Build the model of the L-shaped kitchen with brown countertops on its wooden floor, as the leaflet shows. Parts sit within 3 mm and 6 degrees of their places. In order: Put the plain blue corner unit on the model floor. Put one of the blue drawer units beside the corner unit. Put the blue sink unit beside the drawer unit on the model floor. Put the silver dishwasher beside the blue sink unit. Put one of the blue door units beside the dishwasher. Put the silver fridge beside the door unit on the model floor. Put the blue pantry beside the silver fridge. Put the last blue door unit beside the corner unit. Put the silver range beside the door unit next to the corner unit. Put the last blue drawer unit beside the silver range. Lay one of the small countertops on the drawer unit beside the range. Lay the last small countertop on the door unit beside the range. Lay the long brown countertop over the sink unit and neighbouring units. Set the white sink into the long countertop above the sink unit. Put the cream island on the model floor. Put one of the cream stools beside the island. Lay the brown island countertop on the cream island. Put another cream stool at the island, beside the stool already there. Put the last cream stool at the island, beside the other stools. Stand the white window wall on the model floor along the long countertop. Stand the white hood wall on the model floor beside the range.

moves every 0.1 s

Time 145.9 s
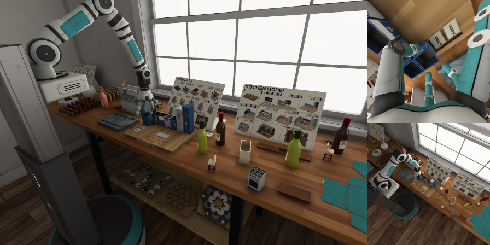C526 R434627548493599489420501560066t500459647i611464631m524533646r476533646l389464630e405473526

R506481491499510498500
R510480485498515497500
R514478478497520496500
R521477470496527494500
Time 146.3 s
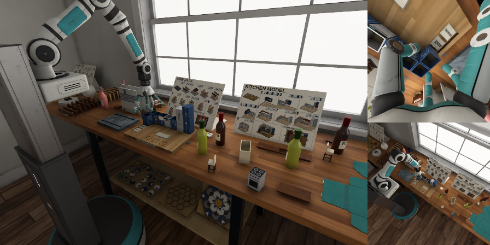C526 R438619542495599488435506576069t500457647i612464629m525535646r475534646l387463629e404467520

R525477464496534491500
R528477462496538490500
R528477461496540489500
R527478461497541489500
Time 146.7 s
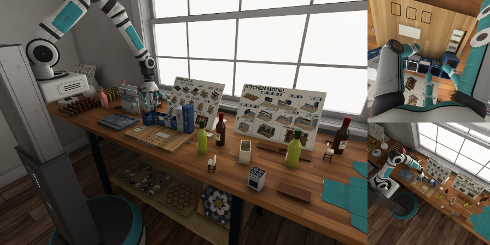C526 R450609526501599483486517598069t500457647i612464629m525535646r475534646l387463629e404460510

R527478461498541488500
R528477461498540488500
R528477461498537488500
R526479464499531489500
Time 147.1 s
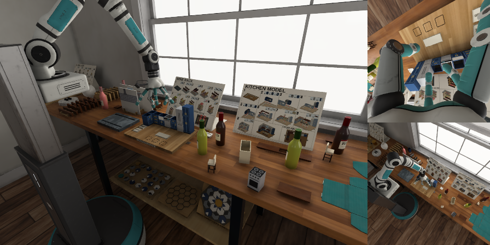C526 R462600509507597479545516588069t500457647i612464629m525535646r475534646l387463629e403455500

R522482469500525491500
R516486475500518494500
R511489482499511496500
R506494491499505498500
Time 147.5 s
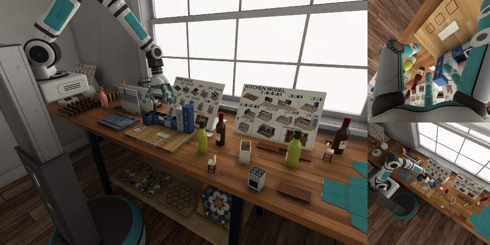C526 R470594498510597476569511571069t500457647i612464629m525535646r475534646l387463629e403453494

hold
R499499499
hold
hold
hold
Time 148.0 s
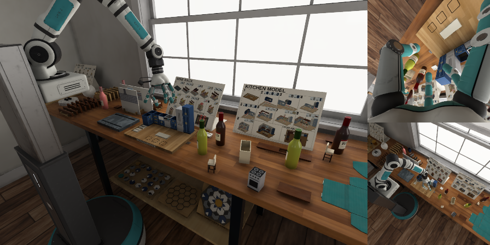C526 R470593498510596476570511570069t500457647i612464629m525535646r475534646l387463629e403453494

B500497500
B500489500
B500479500
B500468500
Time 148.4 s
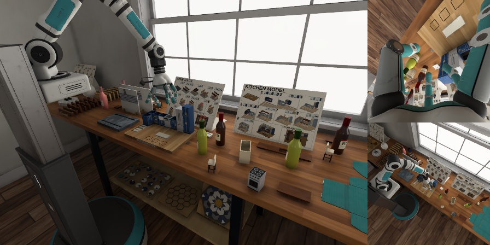C526 R475593494510596475570511570069t500457647i612464629m525535646r475534646l387463629e407453492

B500458500
B500450499
B500445499
B500441499
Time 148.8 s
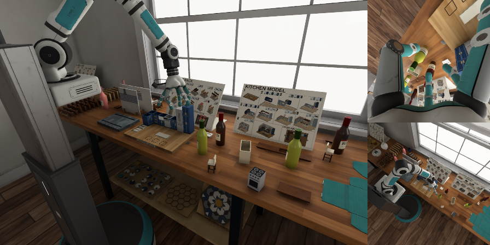C526 R493593481510596475570511570069t500457647i612464629m525535646r475534646l387463629e423453479

B500438500
B500437500
B500438500
B500441499
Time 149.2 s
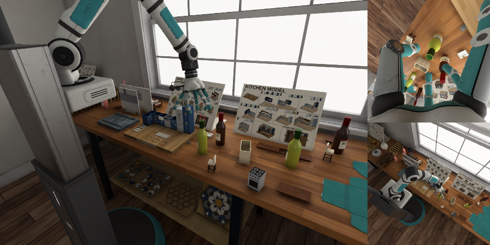C526 R515593465510596476570511570069t500457647i612464629m525535646r475534646l387463629e445453464

B500447499
B500454499
B500462500
B500471500
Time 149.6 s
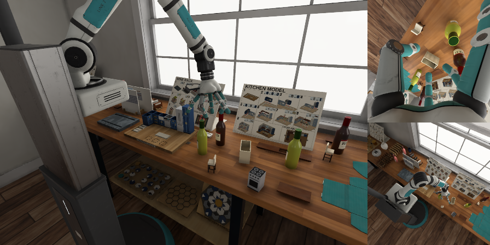C526 R530593454510597476570511570069t500457647i612464629m525535646r475534646l387463629e461453452

B500482500
hold
hold
hold
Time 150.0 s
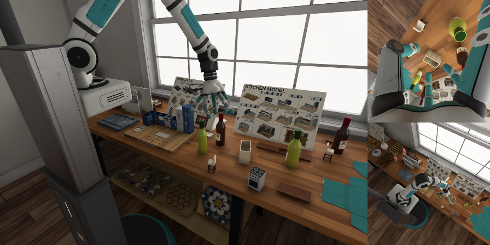C526 R532593453510596475570511570069t500457647i612464629m525535646r475534646l387463629e465453449

hold
hold
hold
hold
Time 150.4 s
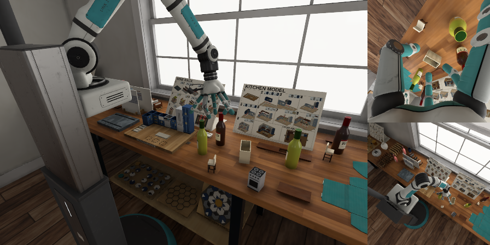C526 R533593452510596476570511570069t500457647i612464629m525535646r475534646l387463629e465453449

hold
R504504491
R511510482
R518515474
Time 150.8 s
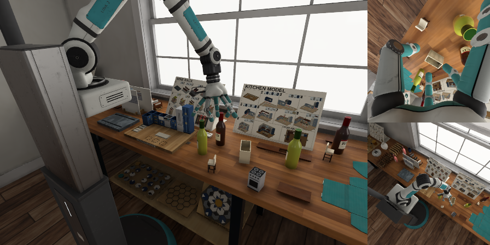C526 R536596448510597476571511570069t500457647i612464629m525535646r475534646l387463629e468455448

R521518469
R525522463
R528524459
R530526456
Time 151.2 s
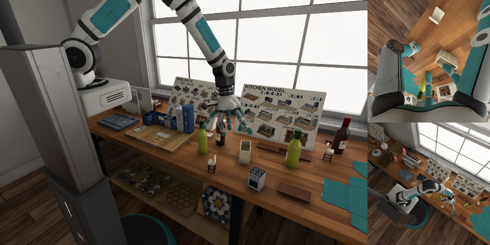C526 R547606431509597476570511570069t500457647i612464629m525535646r475534646l387463629e478464441

R530526456
R530526456
R529525458
R526522462
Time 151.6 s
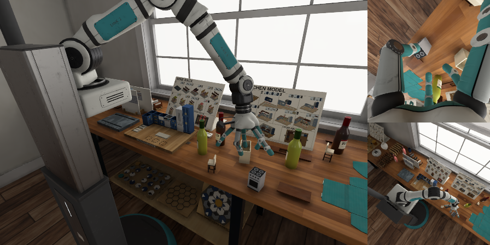C526 R560618413509597476570511570069t500457647i612464629m525535646r475534646l387463629e488478431

R522518468
R517514475
R512510481
R507505489
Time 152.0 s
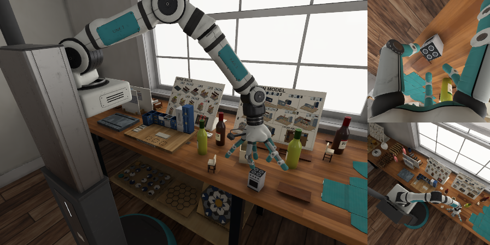C526 R567624403509597476571511570069t500457647i612464629m525535646r475534646l387463629e492488425

R502501495
hold
R499499500
hold
hold
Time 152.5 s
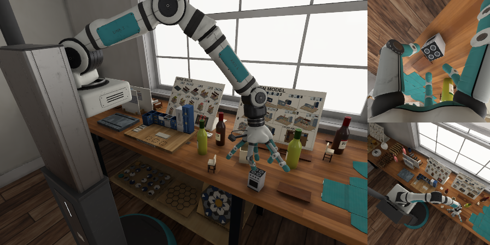C526 R568624402510596476571511570069t500457647i612464629m525535646r475534646l387463629e493489424

R499509501
R499520501
R498526501
R499524500t500502500m500499500r501499500
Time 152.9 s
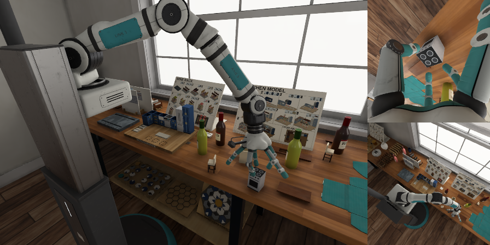C526 R568633403509597476570511570069t500457647i612464629m525535646r475534646l387463629e495495424

R499519500t500505500m498496500r503496500
R499513500t500508500m496494500r505493500
R498506500t500510500m494492500r506492500
Rt500505500m493491500r506492500
